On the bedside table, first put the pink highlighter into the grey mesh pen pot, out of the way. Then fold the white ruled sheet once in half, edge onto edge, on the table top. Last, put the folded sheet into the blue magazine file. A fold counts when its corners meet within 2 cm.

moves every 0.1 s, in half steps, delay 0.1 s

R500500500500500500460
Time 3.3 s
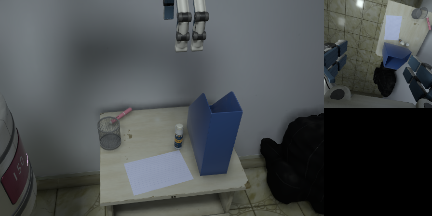C541 R513574385500600500486500599120e437487363

R497506505500498500460
R493518513500496500460
R483538529500494500460
R473558545500490500460
R466572558500488500460
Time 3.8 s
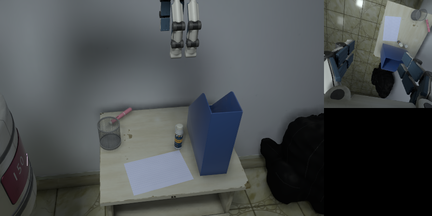C541 R510579389500600500483500598095e437487364

R463578561500486500460
R462582563500484500460
R460582562500484500465
R460582562502484500500
R462580563502484500500
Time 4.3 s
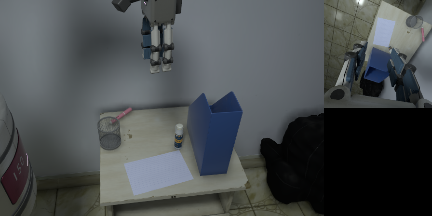C541 R500600405500600499469501595048e439490373

R462582563502484500500
R462580563500486500500
R460582562500486500500
R462582563502484500500
R462582563502484500500
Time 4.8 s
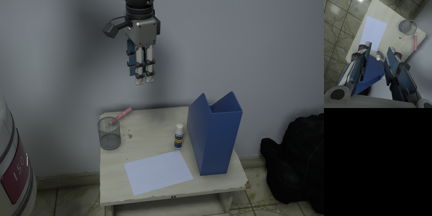C541 R490622422500600499456501590036e444498386

R462580563502484499500
R462580563502484499500
R462580563502486500500
R462582563500486500500
R462580563500486500500
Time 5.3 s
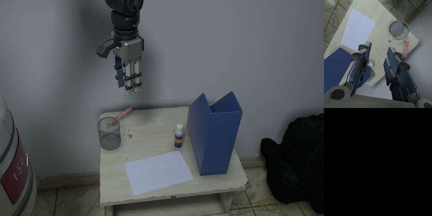C541 R480644438500600500444500583036e446512402

R462582563502486500500
R463582561502486500500
R462582563502486500500
R462580563502488500500
R462580563502488500500
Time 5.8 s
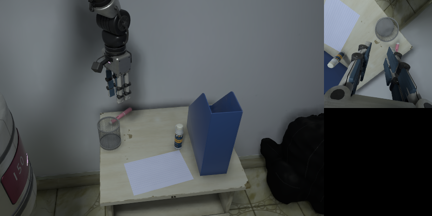C541 R470666455500600500434500575036e444531418

R462580563500488498500
R463582561500488498500
R466582558502490500500
R472582547502492500500
R478584538502494500500
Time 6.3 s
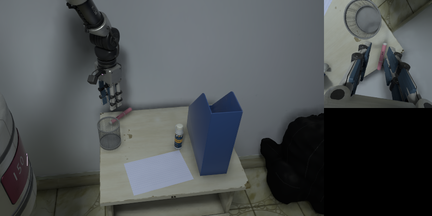C541 R461686470500600499427501568036e438555429

R486584525502496500500
R495582513
R499566504502498499500
R500546500
R502522500
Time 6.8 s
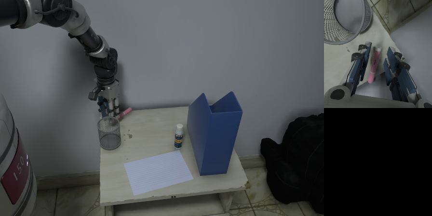C541 R457707475500600499425500566036e434579430

hold
R502500500
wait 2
R500508500
R498518500
R496528499
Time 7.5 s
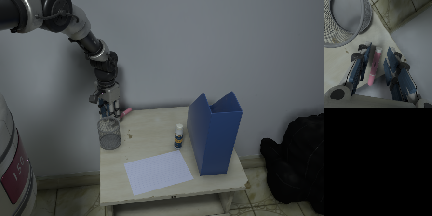C541 R457711476500600500424500565036e434583429

R498532500
R500526500
R500518500
R500508500
R500504500500500500489
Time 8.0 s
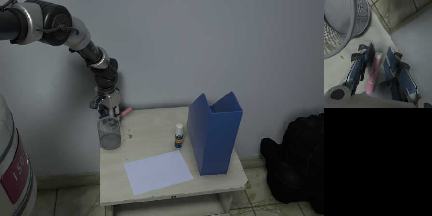C541 R457717475500600500424500565036e433591427

hold
hold
R499506498
R499506498500500500475
hold
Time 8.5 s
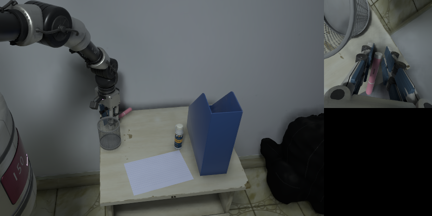C541 R457717475500600500424500565025e433591427

hold
hold
hold
hold
hold
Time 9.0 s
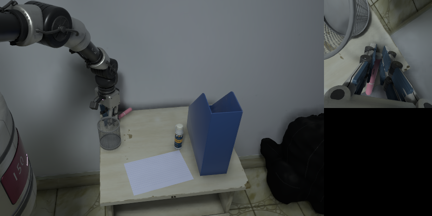C541 R457717475500600500424500565014e433591427

R500494498
R500476498
R501454502502502499500
R501440502503506497500
R502444499505512495500
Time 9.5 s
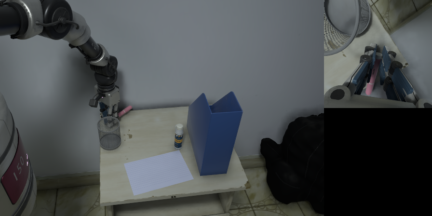C541 R457714475500600500424500566014e434584429

R505460497508518492500
R507472496512524493500
R507476498516526494500
R507478498518526494500
R507478498517526496500
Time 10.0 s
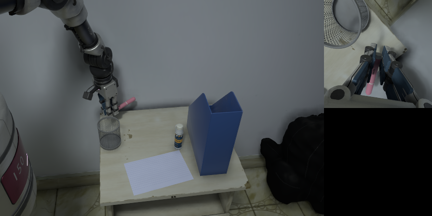C541 R458702475507599510437497578014e435568431

R507478498517526498500
R509478498518526500500
R507478498520526503500
R507478496519528505500
R507478496519528505500
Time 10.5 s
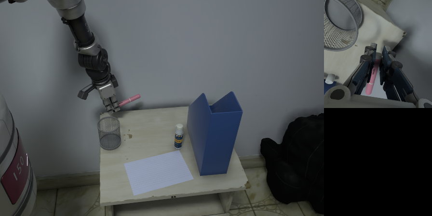C541 R460697474513597523455485588014e436559430

R507480498520526509500
R506478499522526511500
R505478497522526511500
R503478495522526511500
R504480493520526513500
